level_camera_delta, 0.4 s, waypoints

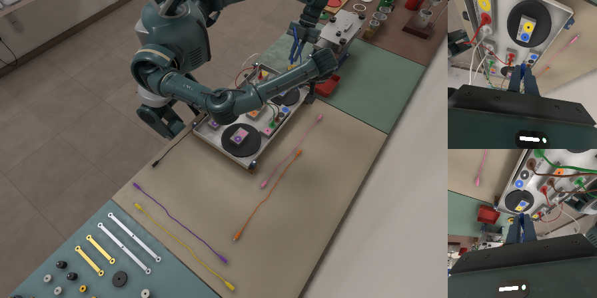R 260 687 679, -6 88 46, -99 0 -12, 9. L 269 705 843, -26 88 -39, 83 0 -55, 9. Base. Camera 924, 0 86 52, 100 0 0

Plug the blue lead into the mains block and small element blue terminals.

R503608519523470506491 L487590490479479512491
